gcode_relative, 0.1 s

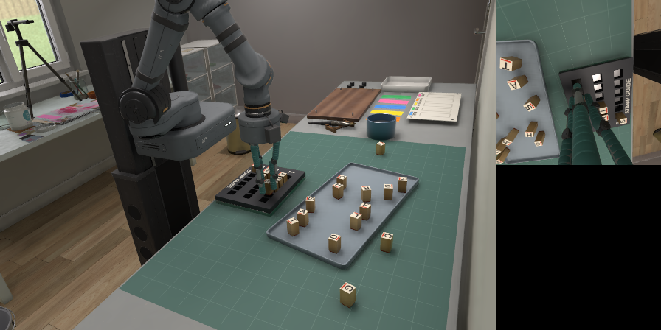R 368 -65 60, 0 -1 -100, -89 -46 0, 24. Base. Camera 791 -808 546, -48 76 -44, 87 48 -11

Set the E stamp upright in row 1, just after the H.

G91 G1 X-0.7 Y0.1 Z-2.7 A0.0 B0.0 C0.0 S13.8
